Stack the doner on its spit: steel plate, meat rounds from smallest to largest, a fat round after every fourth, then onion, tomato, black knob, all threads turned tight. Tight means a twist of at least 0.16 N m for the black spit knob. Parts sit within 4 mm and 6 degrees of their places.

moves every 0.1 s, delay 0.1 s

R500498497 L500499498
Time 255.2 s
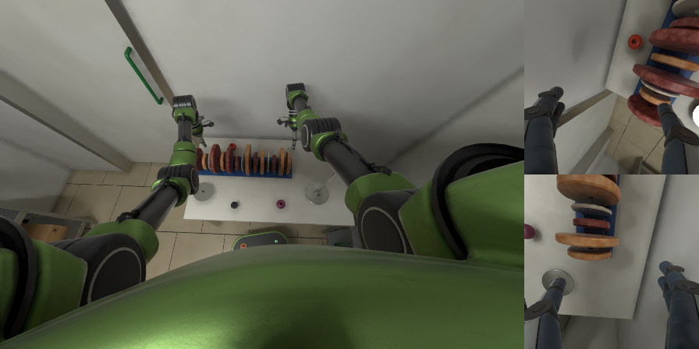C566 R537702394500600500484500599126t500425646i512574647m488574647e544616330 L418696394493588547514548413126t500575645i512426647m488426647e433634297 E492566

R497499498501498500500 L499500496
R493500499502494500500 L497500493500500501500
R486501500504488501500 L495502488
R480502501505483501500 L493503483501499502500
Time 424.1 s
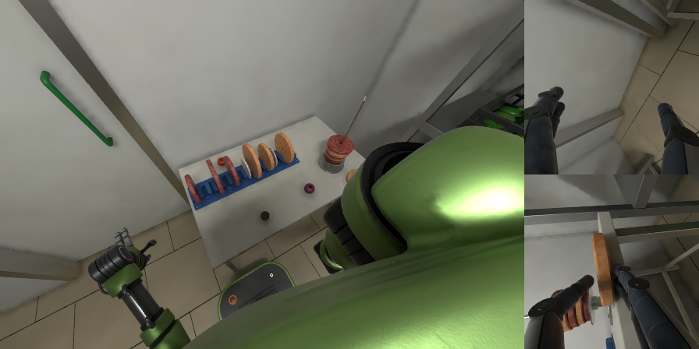C556 R630710363526518595495598482027t500466645i512510656m488510655e559660277 L372689286445563554545577455126t500575645i512426647m488426647e454661205 E471556

hold
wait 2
L499500499
hold
Rt500515501
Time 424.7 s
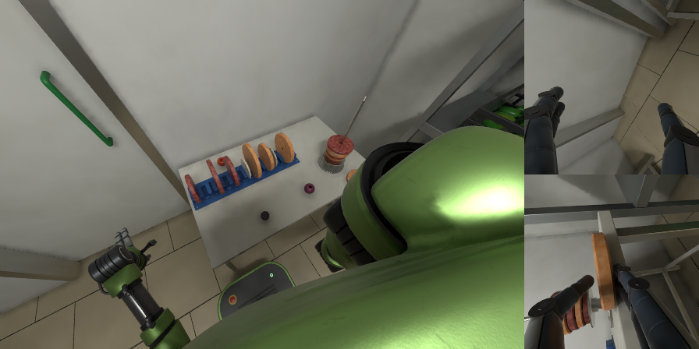C556 R630710365526518595495598482027t500466645i512510656m488510655e560659277 L372689286445563554545577455126t500575645i512426647m488426647e454661205 E471556

Rt500519498
Rt500526492
Rt500526490
Rt500525489
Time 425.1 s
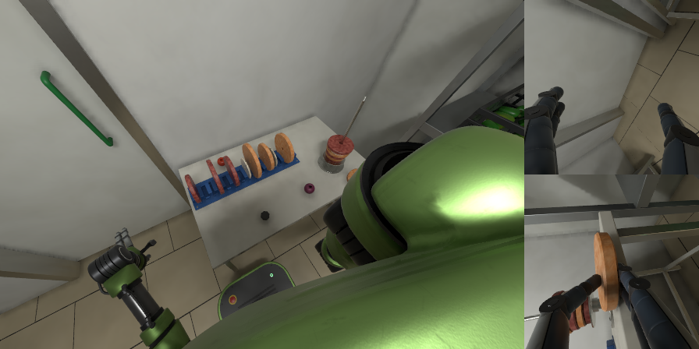C556 R631710365526518595496598483015t500481644i512515657m488511656e560659278 L372689286445563554545577455126t500575645i512426647m488426647e454661205 E471556

Rt500524488m500500501
Rt500524487i500493499
Rt500524487
Rt500524487i500491498m499493499
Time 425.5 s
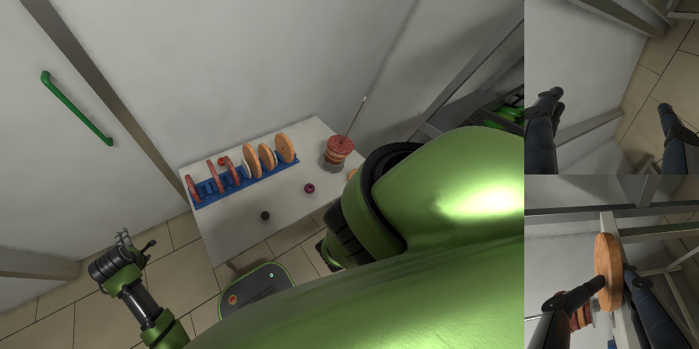C556 R631709365526517595496598483018t500485643i512521657m488518657e560660278 L372689286445563554545577455126t500575645i512426647m488426647e454661205 E471556

Rm499492498
hold
hold
R498499500
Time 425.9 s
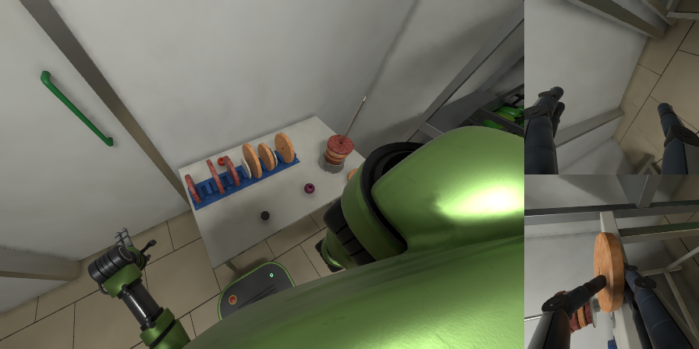C556 R631709365526517595496599484015t500486642i512520657m488516656e560659278 L372689286445563554545577455126t500575645i512426647m488426647e454661205 E471556

R498494501
R497488502
R496484504499500500500 L500500500
R496487503
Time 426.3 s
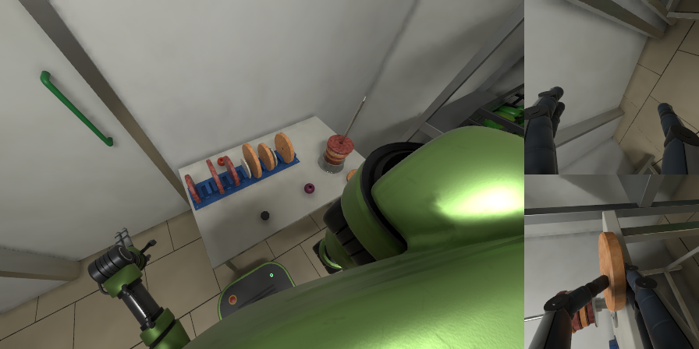C556 R630706365526519595495598482013t500492640i512522657m488523657e556660276 L372689286445563554545577455126t500575645i512426647m488426647e454661205 E471556

hold
Rt500516490i500486498m500485498
R499497501t500517489m500484497
Rt500518488m500483497
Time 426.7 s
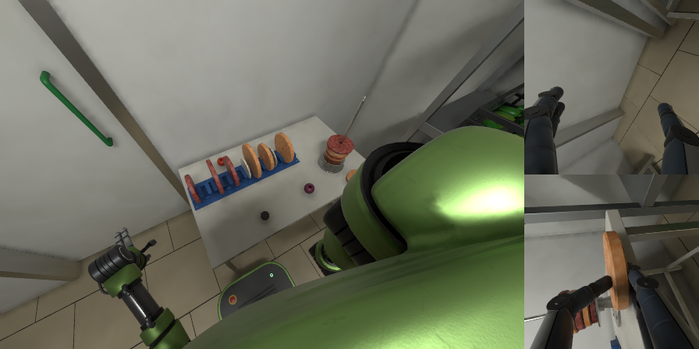C556 R630705366526519595496598482013t500494639i512524657m488525657e554661275 L372689286445563554545577455126t500575645i512426647m488426647e454661205 E471556

Ri500484497
R500494500t500518487
R500488498
R501482498
R501477498
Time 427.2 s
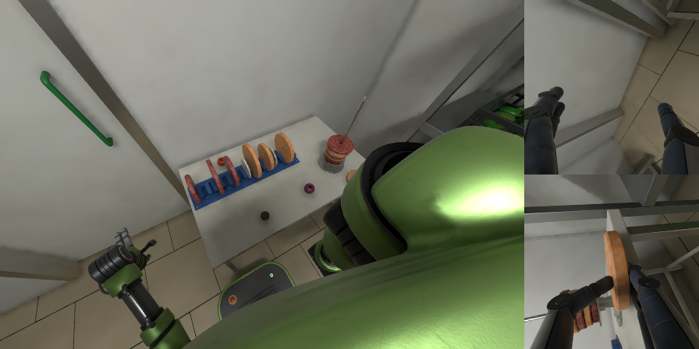C556 R630702365526519595495598481012t500496638i512525657m488525657e552661274 L372689286445563554545577455126t500575645i512426647m488426647e454661205 E471556

R500479498
R500486498
hold
hold
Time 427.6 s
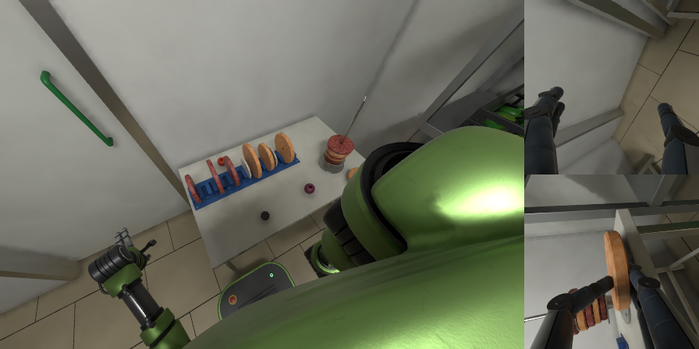C556 R630697365526519595495598482012t500496638i512525657m488525657e550661272 L372689286445563554545577455126t500575645i512426647m488426647e454661205 E471556

hold
hold
hold
R500497499501500500500
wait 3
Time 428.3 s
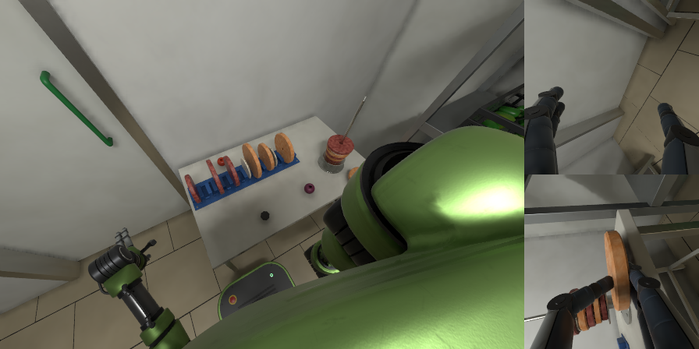C556 R630697365526519595495598482012t500496638i512525657m488525657e550661272 L372689286445563554545577455126t500575645i512426647m488426647e454661205 E471556

L500499499
R499494498e500496500 L500495499e500495500
R499487498e500488500 L500488499e500488500
R500477499e499480500 L500479499e500480500
R500469499e498475499 L500471499e499475501
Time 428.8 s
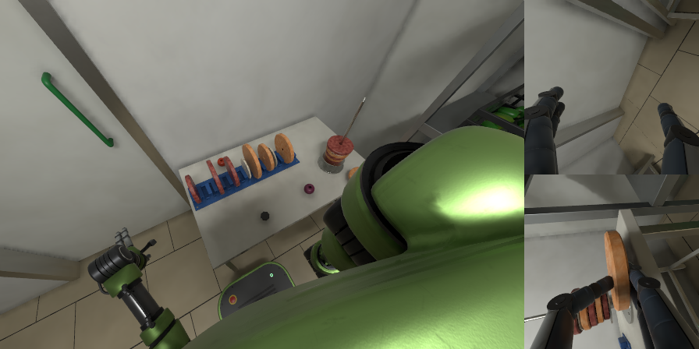C556 R630697365526519595495598482012t500496638i512525657m488525657e550661272 L372689286445563554545577455126t500575645i512426647m488426647e454661205 E471556

R500466499e497473499 L499468499e499473501
R499467499e498473499 L499468499e499473501
R499470499e499473500 L499472499e500473500
R500472499e500473500 L500473499e500473500
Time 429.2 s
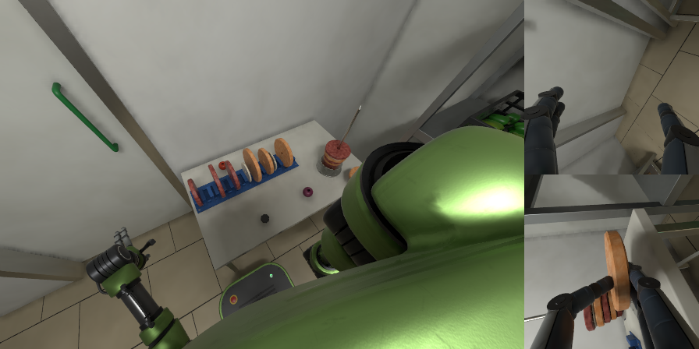C556 R630695365526519595495598482012t500496638i512525657m488525657e549661272 L372688286445563554545577455126t500575645i512426647m488426647e454661205 E471556

R500472499e501473500 L500474499e500473500
R500472499e501473500 L500473498e500473500
R500475499e502473501 L500477498e501473499
R500482499e504477502 L500484498e502477499
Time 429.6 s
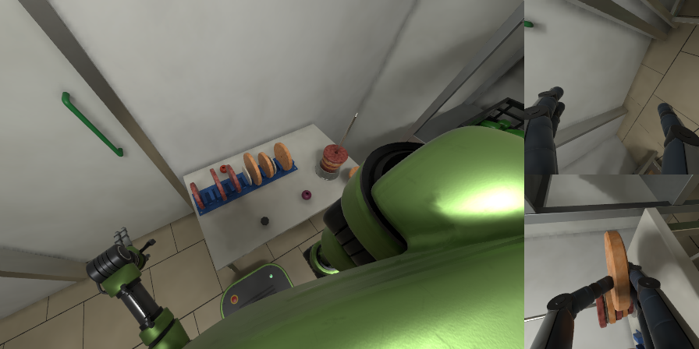C556 R630696365526519595495598482012t500496638i512525657m488525657e549661272 L372688286445563554545577455126t500575645i512426647m488426647e454661205 E471556

L500492499
hold
hold
hold
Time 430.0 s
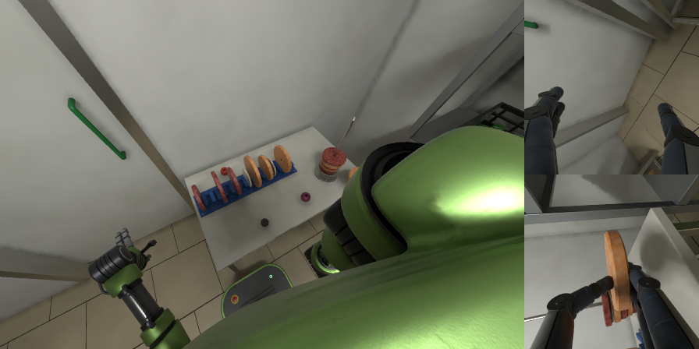C556 R630697365526519595495598482012t500496638i512525657m488525657e550661272 L372689286445563554545577455126t500575645i512426647m488426647e454661205 E471556

R498489500502499500500 L499499499
R498479502503498499500
R497465505504497499500
R497456507505496499500
R496445508506495499500
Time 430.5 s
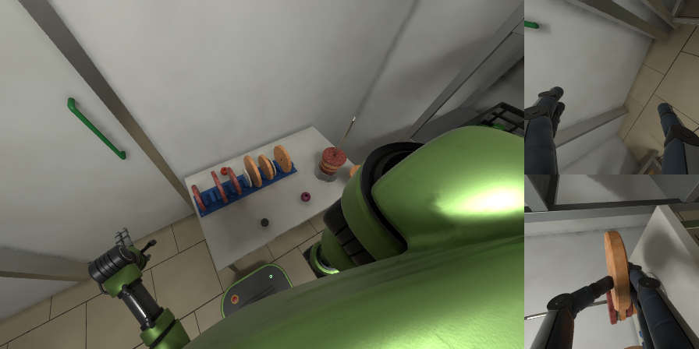C556 R630691366524516596496599484012t500496638i512525657m488525657e548661271 L372689286445563554545577455126t500575645i512426647m488426647e454661205 E471556

R496438508507495500500
R495432508508495500500
R495431508508495501500
R496430508508495501500
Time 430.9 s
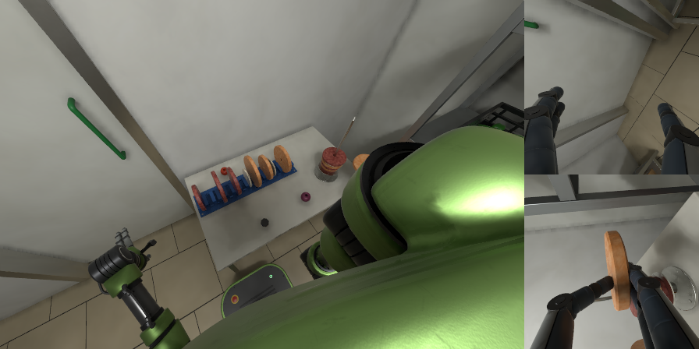C556 R628668370518509598497600492012t500496637i512525657m488525657e546662270 L372689286445563554545577455126t500575645i512426647m488426647e454661205 E471556

R496430508507495502500
R495430508507495502500
R493431509507494503500
R490432511506494503500
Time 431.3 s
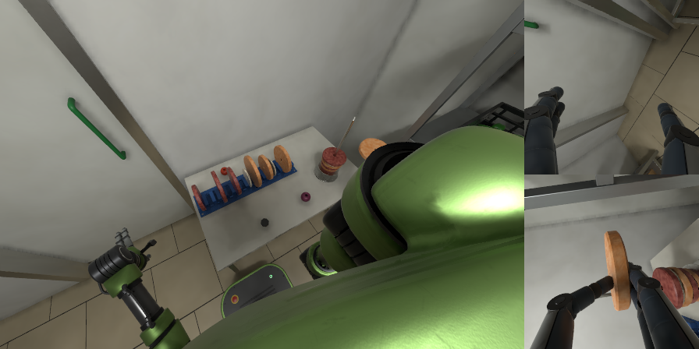C556 R627648373512503599495600497012t500496637i512525657m488525657e546662271 L372689286445563554545577455126t500575645i512426647m488426647e454661205 E471556

R486433514505493503500
R481437519503492502500
R475442524501492501500
R468454531498491499500
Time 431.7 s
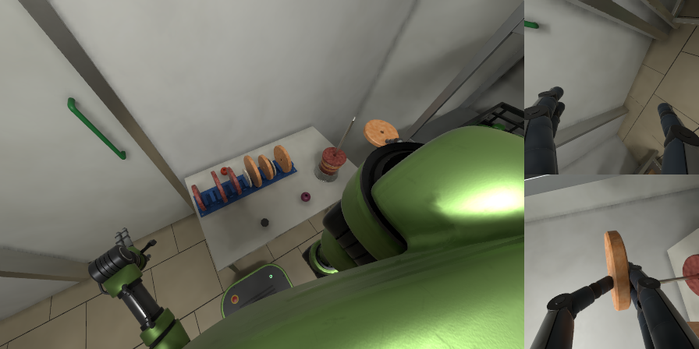C556 R622627378504500600492600501012t500496637i512525657m488525657e550661274 L372689286445563554545577455126t500575645i512426647m488426647e454661205 E471556

R462466536495492497500
R461481536493493494500
R464492533492494494500
R471499526492496494500
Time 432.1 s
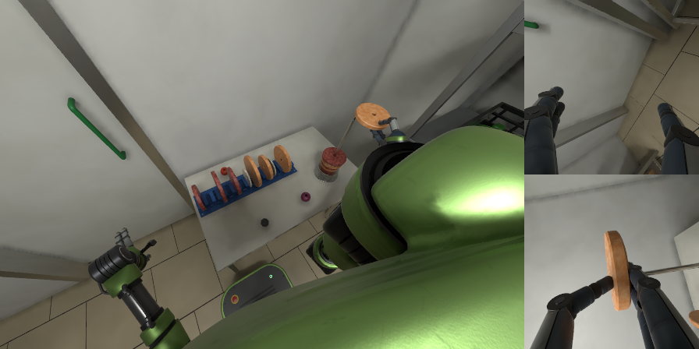C556 R610617390495506600496600494012t500496637i512525657m488525657e553660278 L372689286445563554545577455126t500575645i512426647m488426647e454661205 E471556

R478501518494497495500
R486500510
R493499503499499498500
hold
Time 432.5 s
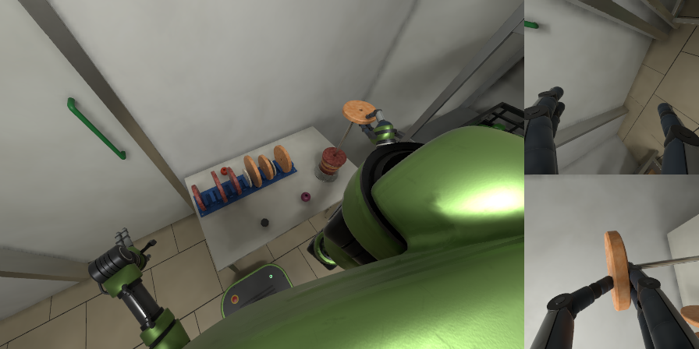C556 R603618396493513599501599487012t500496637i512525657m488525657e553660280 L372689286445563554545577455126t500575645i512426647m488426647e454661205 E471556

hold
hold
hold
R500506498500500501500
R500513498
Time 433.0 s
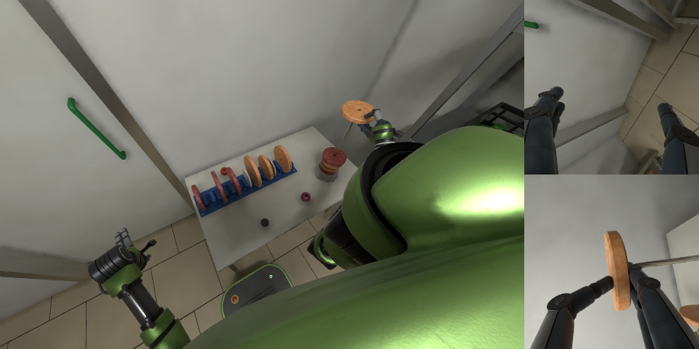C556 R602619397492514599501599486012t500496637i512525657m488525657e553660280 L372689286445563554545577455126t500575645i512426647m488426647e454661205 E471556

R500520498
R500522498
R500527498
R500533498
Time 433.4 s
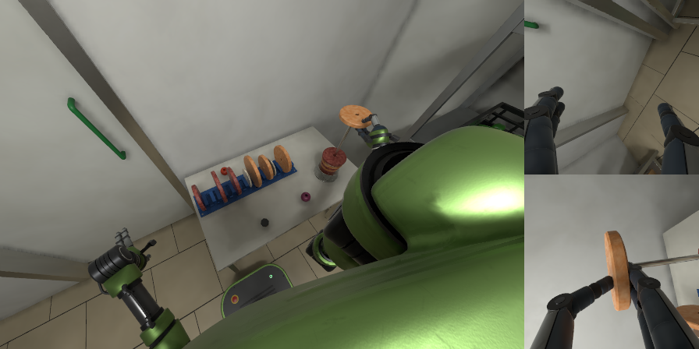C556 R602626397492514599501599486012t500496637i512525657m488525657e551661278 L372689286445563554545577455126t500575645i512426647m488426647e454661205 E471556

R499544498
R499555498
R500562498
R500566498
